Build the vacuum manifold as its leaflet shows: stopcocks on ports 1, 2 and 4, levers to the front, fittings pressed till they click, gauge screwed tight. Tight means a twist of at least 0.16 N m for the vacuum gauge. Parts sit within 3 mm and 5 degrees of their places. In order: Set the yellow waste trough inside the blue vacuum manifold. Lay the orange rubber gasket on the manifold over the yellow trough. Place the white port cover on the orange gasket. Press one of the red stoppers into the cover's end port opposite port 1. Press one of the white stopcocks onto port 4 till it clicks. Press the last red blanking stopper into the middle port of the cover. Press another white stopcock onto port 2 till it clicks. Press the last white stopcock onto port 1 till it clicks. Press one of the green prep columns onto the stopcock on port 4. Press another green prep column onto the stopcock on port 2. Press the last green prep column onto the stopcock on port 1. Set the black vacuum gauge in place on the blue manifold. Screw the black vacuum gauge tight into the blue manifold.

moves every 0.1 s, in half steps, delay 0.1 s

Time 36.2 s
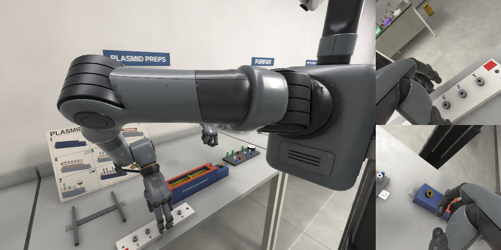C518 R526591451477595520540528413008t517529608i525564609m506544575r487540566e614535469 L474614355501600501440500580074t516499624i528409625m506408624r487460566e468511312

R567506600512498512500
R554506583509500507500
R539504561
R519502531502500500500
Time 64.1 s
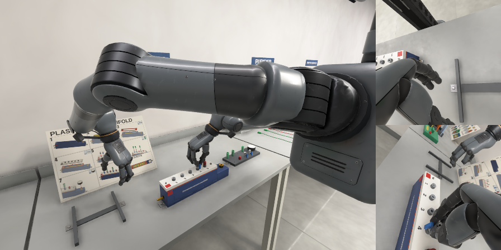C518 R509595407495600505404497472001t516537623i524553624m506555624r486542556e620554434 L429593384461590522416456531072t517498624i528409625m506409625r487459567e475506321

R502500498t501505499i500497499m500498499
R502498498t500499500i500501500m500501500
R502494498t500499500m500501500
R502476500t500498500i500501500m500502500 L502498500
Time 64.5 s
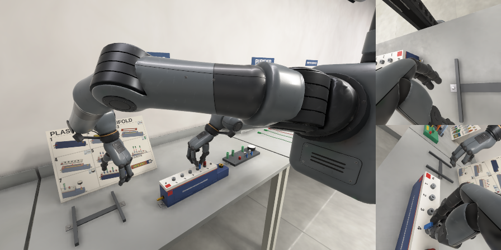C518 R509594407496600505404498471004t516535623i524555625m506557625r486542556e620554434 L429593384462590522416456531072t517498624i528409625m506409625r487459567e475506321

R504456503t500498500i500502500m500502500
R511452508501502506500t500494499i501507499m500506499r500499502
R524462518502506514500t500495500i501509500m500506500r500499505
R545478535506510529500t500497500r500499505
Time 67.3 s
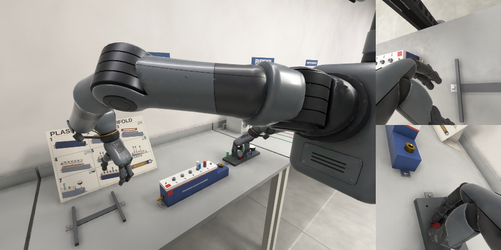C518 R570617460499600500401499516006t516534623i524557625m506557625r487540567e677548432 L429593384461590522416456531072t517498624i528409625m506409625r487459567e475506321

Rt501503499i500498499m500498499
Rt502512496i500495497m500495497r500500498
R502498500t502520493i499492496m500491496r500500497
R500480500t501513496i500494498m500494497
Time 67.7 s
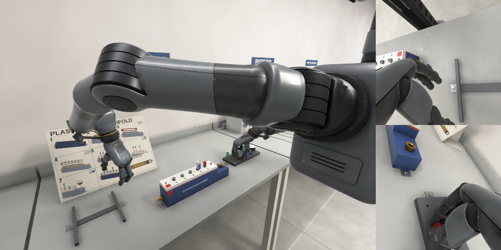C518 R570617460499600500401499516004t517536622i524556624m506556624r487540565e678548432 L429593384461590522416456531072t517498624i528409625m506409625r487459567e475506321

R496456497500500502500r500500497
R486440486507500507500m500493497r500500497 L500498500
R468436469516500515500r500500497
R451436452524500526500t501512496i499493497r500500497
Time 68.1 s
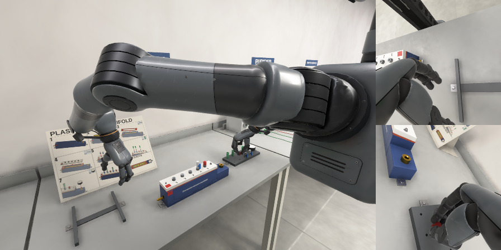C518 R566606457494600506401493516004t517536623i524556625m506556624r487540561e680546431 L429593384461590522416456531072t517498624i528409625m506409625r487459567e475506321

R437438438529498535500r500500497 L500500498
R426440428526498539500t501514495i499492497m500492496
R417446422517498535500t502516495m500491496r500501498
R409452421506498525500t502517494i499491497
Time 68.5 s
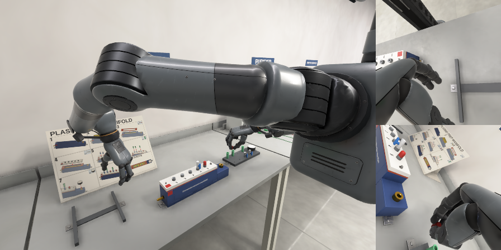C518 R550593443469592523407466511003t517536623i524556624m506556624r487540558e677562424 L429593384461590522416456531072t517498624i528409625m506409625r487459567e475506321

R405456420498498516500t502514495i499492497m500492496r500501499e416558493
R403462420492498511500t502514495r500501499e403546501
R401466418491498507500t502515494i499491496m500491495r500501499e393538498
R401474418488498496500t501513495i499492497m500492496r500501499
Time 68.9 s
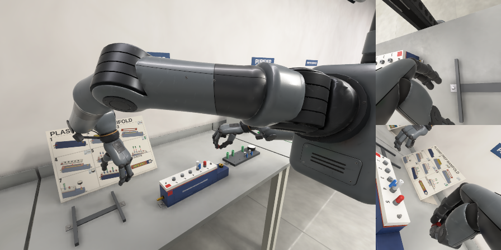C518 R529584425461590519410459512003t517537623i524556624m506556624r487542557e656573423 L429593384461590522416456531072t517498624i528409625m506409625r487459567e475506321

R401480420484498485500t502516494m500491496r500501499
R403494424480498471500t502517494i499491497
R408506429480500456500
R424518442485500455500i499491496e365438509
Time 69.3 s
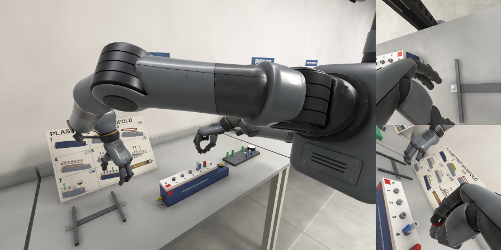C518 R509583409481598506403481515003t517537623i524556625m506556624r486543556e624569424 L429593384461590522416456531072t517498624i528409625m506409625r487459567e475506321

R442530455489500464500e400440505
R466542472495500481500e444472493
R484546485497500493500 L504498503
R497530495
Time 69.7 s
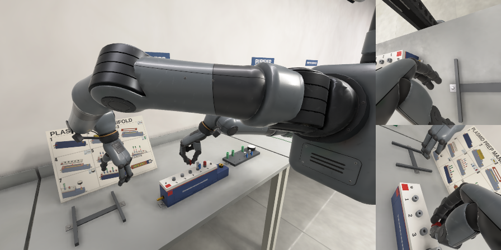C518 R500592401499600500401499516003t517537623i524555624m506556624r486543556e610562423 L429593384461590522416456531072t517498624i528409625m506409625r487459567e475506321

Rt501513495i499493497m500492496
Rt501510497i500494498m500494497
R500500502
R500500500 L500500498
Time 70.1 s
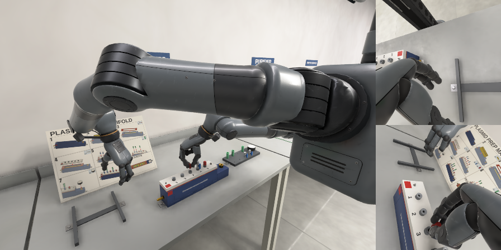C518 R500593401499600500401499516004t517536623i524556624m506556624r486543556e610563423 L429593384461590522416456531072t517498624i528409625m506409625r487459567e475506321

hold
R500502500
R502508500
R502512498
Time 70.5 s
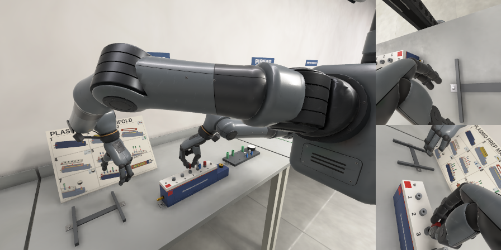C518 R500594401499600500401499516004t517536623i524556624m506556624r486543556e610563422 L429593384461590522416456531072t517498624i528409625m506409625r487459567e475506321

R500512498
R500510500
R502510500
R502510500
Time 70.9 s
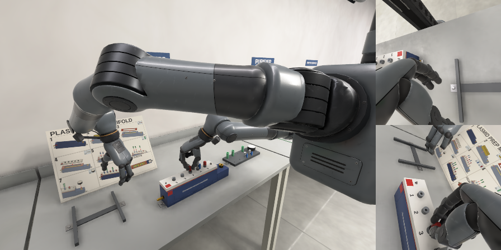C518 R500596401499600500401499516004t517536623i524556624m506556624r486543556e611564422 L429593384461590522416456531072t517498624i528409625m506409625r487459567e475506321

R500510500
R500506500
Rt501514496m500493497
R500506500t501515494i499493497m500492496
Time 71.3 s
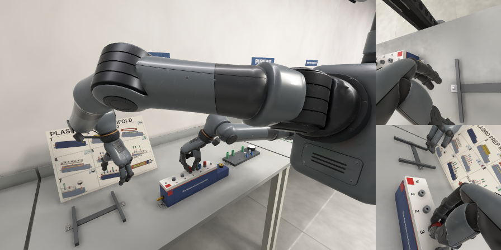C518 R500597401499600500401499516003t517536623i524555624m506556624r486543556e611564422 L429593384461590522416456531072t517498624i528409625m506409625r487459567e475506321

Rt501517494i499492497m500491496
hold
R500510500
R500518500
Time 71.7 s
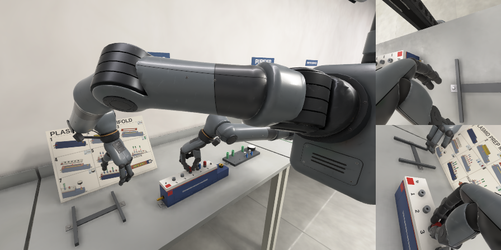C518 R500597401498600500401498516003t516536623i524555624m506556624r486543556e611564422 L430593384461590522416456531072t517498624i528409625m506409625r487459567e475506321

R500526500
R500532500
R500534500498498498500t503517494i499492497
hold
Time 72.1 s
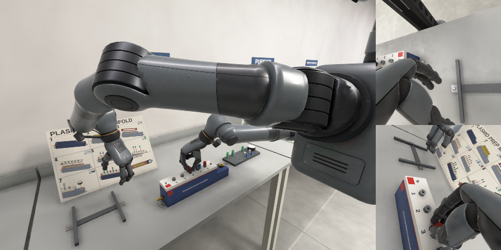C518 R500598401497600501401497515002t516536623i524554624m506556624r486543556e611565421 L430592384461589522416456531072t517498624i528409625m506409625r487459567e475506321

R500524502 L494504501
R500512502
R500508502
R500508500
